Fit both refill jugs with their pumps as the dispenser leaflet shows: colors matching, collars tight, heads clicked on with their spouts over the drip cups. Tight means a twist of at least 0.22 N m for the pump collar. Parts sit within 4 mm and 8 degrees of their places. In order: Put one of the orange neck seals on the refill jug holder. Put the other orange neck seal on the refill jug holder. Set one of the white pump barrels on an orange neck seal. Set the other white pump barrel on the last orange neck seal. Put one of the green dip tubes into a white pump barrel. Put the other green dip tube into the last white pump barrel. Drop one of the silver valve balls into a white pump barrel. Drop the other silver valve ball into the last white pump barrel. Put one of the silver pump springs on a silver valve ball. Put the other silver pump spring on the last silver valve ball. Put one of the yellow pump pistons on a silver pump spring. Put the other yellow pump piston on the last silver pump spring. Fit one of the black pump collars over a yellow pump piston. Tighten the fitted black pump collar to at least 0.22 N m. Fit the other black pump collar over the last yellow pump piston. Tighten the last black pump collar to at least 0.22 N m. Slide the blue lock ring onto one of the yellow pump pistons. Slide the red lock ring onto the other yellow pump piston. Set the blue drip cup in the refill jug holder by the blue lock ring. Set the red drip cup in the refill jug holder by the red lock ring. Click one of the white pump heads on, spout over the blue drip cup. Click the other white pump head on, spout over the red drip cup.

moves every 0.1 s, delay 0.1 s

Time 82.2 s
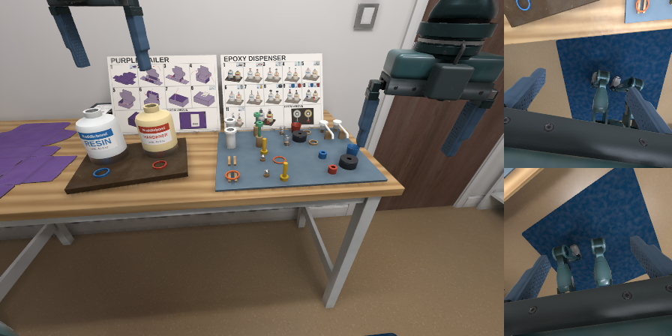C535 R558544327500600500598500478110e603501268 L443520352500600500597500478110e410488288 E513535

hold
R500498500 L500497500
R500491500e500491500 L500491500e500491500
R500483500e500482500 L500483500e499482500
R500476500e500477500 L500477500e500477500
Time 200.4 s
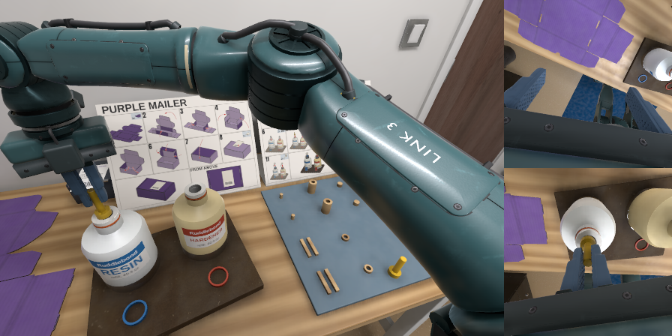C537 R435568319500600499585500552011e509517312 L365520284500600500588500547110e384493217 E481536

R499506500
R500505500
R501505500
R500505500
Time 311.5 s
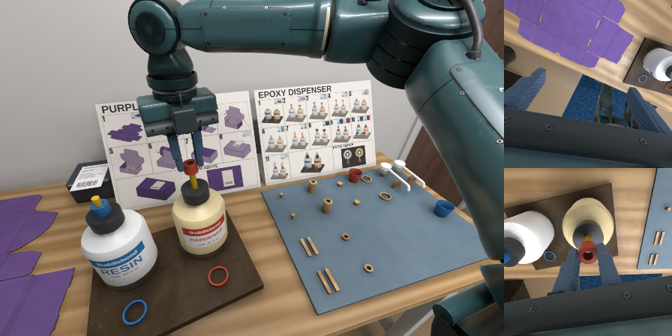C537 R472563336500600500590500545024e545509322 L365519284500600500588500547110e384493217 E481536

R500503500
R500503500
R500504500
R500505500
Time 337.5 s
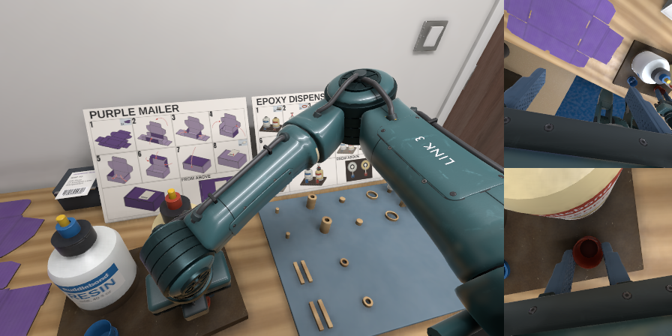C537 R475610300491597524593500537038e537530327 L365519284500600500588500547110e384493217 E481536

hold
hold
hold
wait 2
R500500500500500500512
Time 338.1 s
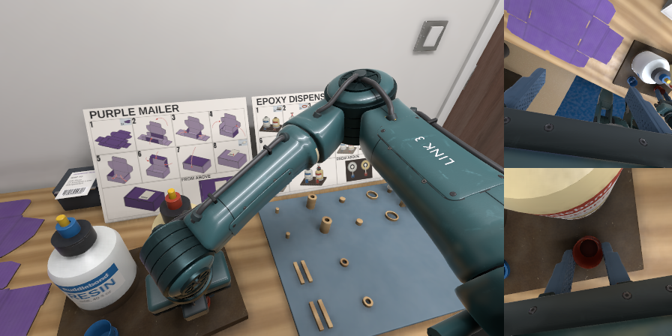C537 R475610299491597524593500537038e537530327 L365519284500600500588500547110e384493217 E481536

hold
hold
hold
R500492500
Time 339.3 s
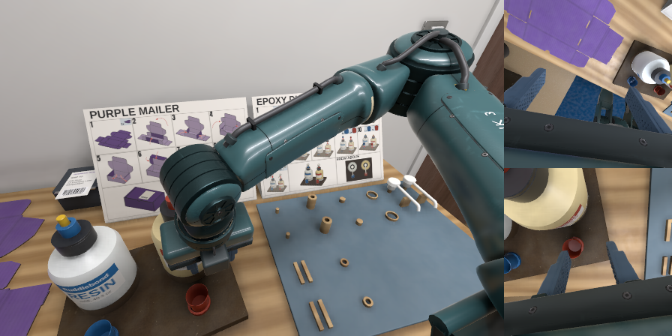C537 R486589306492597522593500536050e556519326 L365519284500600500588500547110e384493217 E481536

R547503528498502499497
R547503527497502498500e558509483
R547504527e554511479
R546504527498501499500e552512475
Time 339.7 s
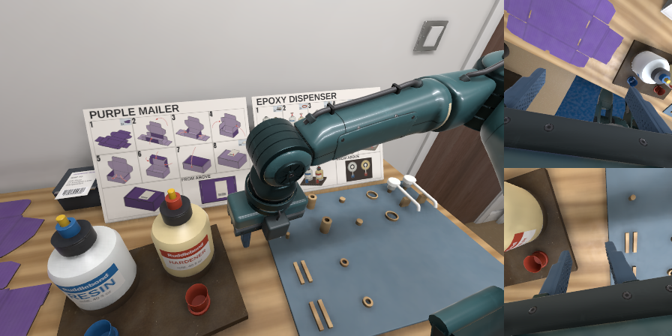C537 R506589318493598519594500534047e582524322 L365519284500600500588500547110e384493217 E481536

R546505527497502499500
R546505528498502499500
R546506527498502499500
R546505527498502499497
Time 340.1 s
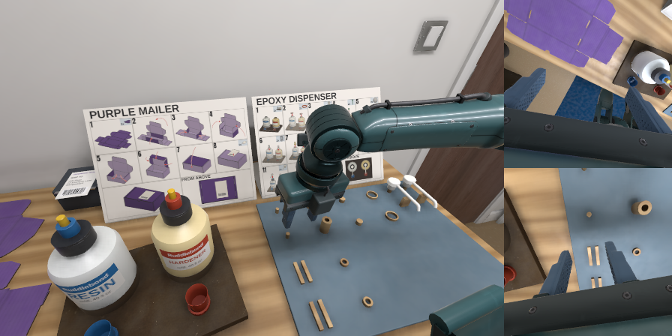C537 R529592331495599515595500532047e607532307 L365519284500600500588500547110e384493217 E481536

R546505527498501498500
R546505527498501498500
R546505528498502499500
R546504528498502499500
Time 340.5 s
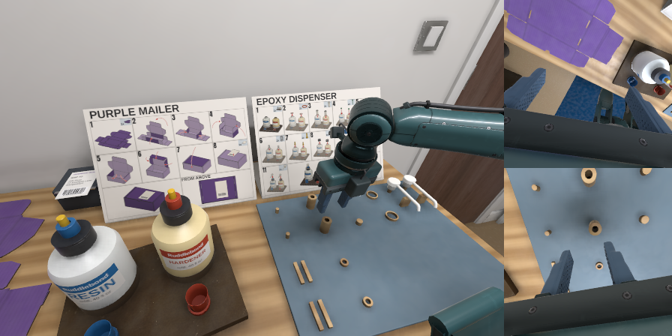C537 R547594341497599512595500530044e614536299 L365519284500600500588500547110e384493217 E481536

R546504527498501499500
R546505527498501499500
R547505528498502499500e502500495
R546505528498502499500e501498498
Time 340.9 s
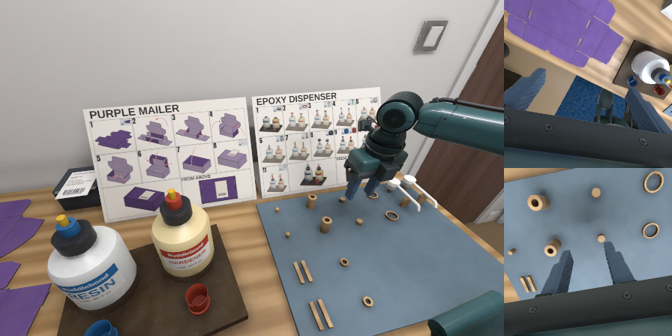C537 R570596355498600507596500528044e619539293 L365519284500600500588500547110e384493217 E481536

R546504528499501499500e498498503
R546505527499501498500
R546505528498502498500
R545506528498502499500
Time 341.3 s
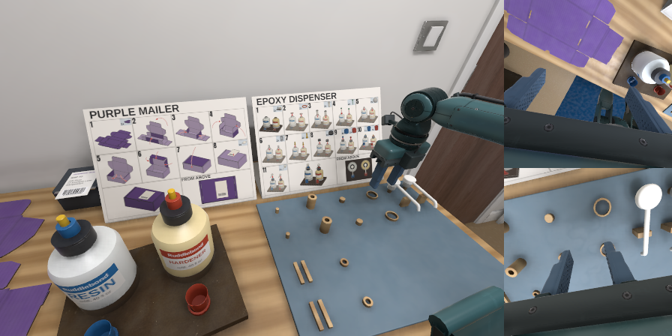C537 R588598365499600505596500526044e618538294 L365519284500600500588500547110e384493217 E481536

R544505528499501499500
R543505527499501499500
R540505526
R533504522
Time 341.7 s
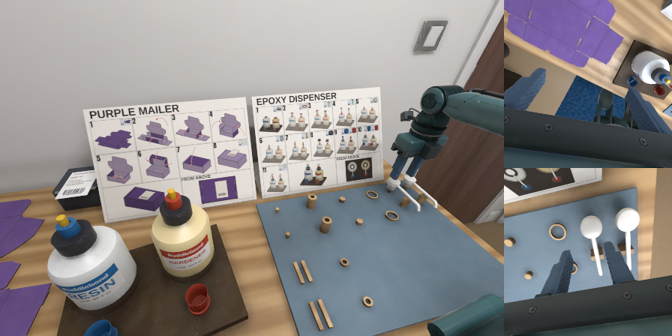C537 R610601378500600501597500524044e610538304 L365519284500600500588500547110e384493217 E481536

R526503518
R516502512
R506502506
hold
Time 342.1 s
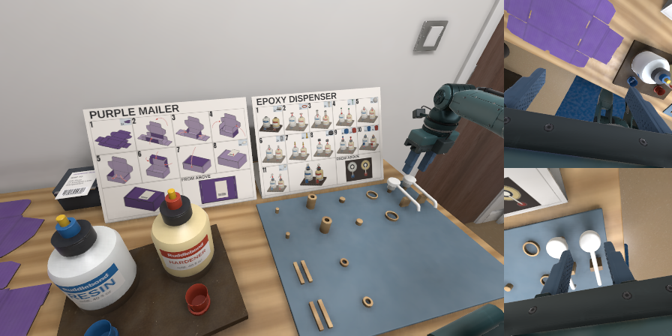C537 R620602384500600501597499524044e603540311 L365519284500600500588500547110e384493217 E481536

hold
hold
hold
R500510499501501500500
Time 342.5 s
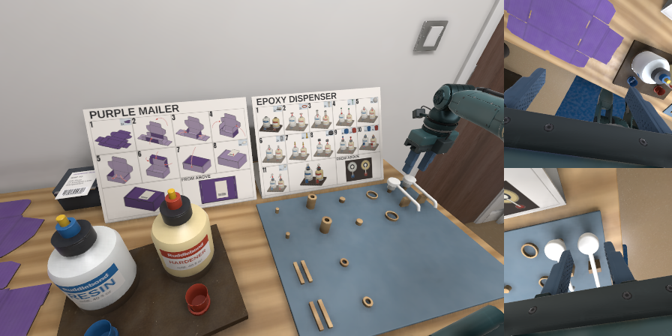C537 R620602384501600501597499524044e604540311 L365519284500600500588500547110e384493217 E481536

R500520499501502500500e501504499 Le500500500
R500522499
R500518500
R500511499
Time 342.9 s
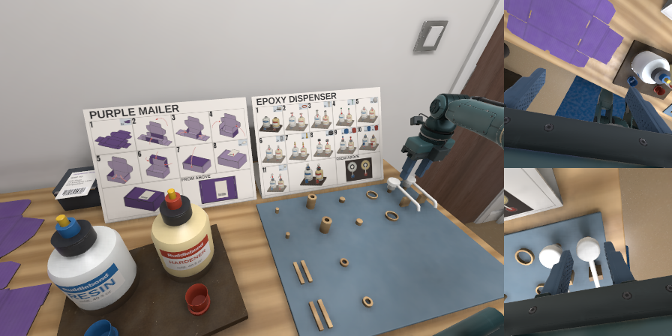C537 R620610384501600502598499522044e604542311 L365519284500600500588500547110e384493217 E481536

R500505500
hold
hold
R500500500500500500482
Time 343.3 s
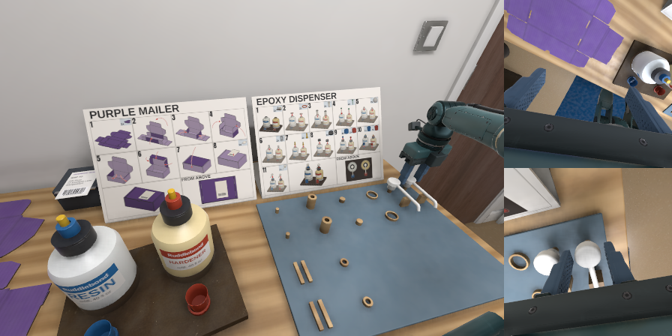C537 R621612384501600502597499522044e603543311 L365519284500600500588500547110e384493217 E481536

hold
hold
hold
hold
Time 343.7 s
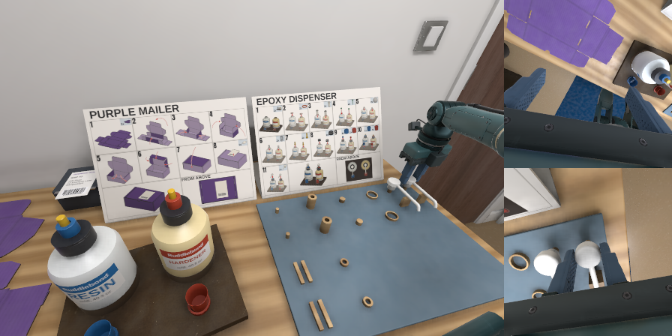C537 R621612384501600502597499522032e603543311 L365519284500600500588500547110e384493217 E481536

hold
R500486500
R499471500500500500490
R494459497
R487456494
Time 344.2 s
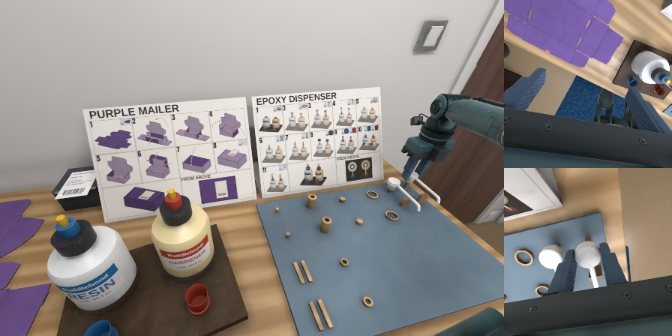C537 R620604384501600502597499522032e606539309 L365519284500600500588500547110e384493217 E481536

R473464489499499500500
R460475484499498500500e514489484
R453482481e513492484
R451484479499499500500e509494488
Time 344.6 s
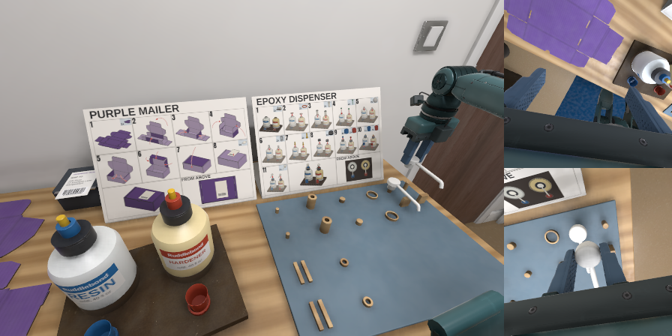C537 R609590380501600502597498524032e610535304 L365519284500600500588500547110e384493217 E481536

R450485479
R450486480499498501500
R450486480
R450486480499499501500
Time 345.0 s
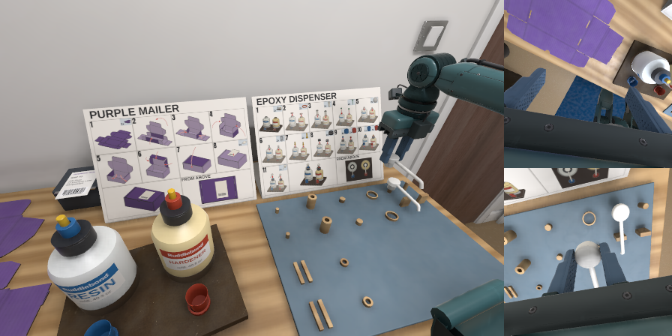C537 R585583370501600502597498526032e613532300 L365519284500600500588500547110e384493217 E481536

R449486480498499500500
R449486480499498500500
R450486480e488488511
R450486480499499501500e485484512
